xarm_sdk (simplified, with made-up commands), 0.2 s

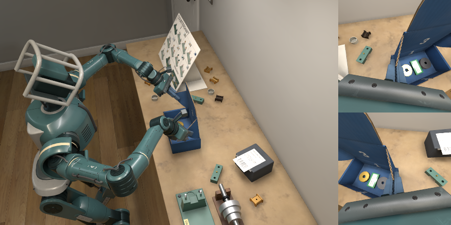R 563 -120 140, 63 29 -72, 46 -89 5, 2. L 564 125 140, 63 -32 -71, -49 -87 -4, 2. Base. Camera 352 -1061 1203, 10 71 -69, 98 -20 -7
right.set_servo_cartesian([563.0, -119.6, 140.3, 176.3, -44.2, 30.1])
right.set_gripper_position(17)
left.set_servo_cartesian([564.0, 125.3, 139.8, -176.5, -44.7, -31.9])
left.set_gripper_position(17)
base.move(0.0, 0.0, 0.0)

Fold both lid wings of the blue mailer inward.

right.set_servo_cartesian([555.3, -105.1, 136.2, 177.1, -47.8, 13.6])
right.set_gripper_position(0)
left.set_servo_cartesian([555.6, 110.7, 136.7, -178.4, -48.5, -14.2])
left.set_gripper_position(3)
base.move(-0.1, 0.0, 0.0)
